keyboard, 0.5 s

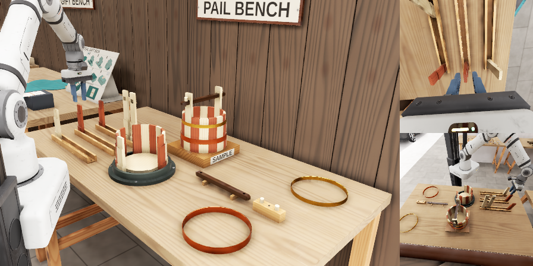R -494 377 1420, 0 100 -1, -73 0 -68, 28. Base. Camera 547, 0 35 94, 100 -1 0

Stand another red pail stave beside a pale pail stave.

> a9 f5 w13
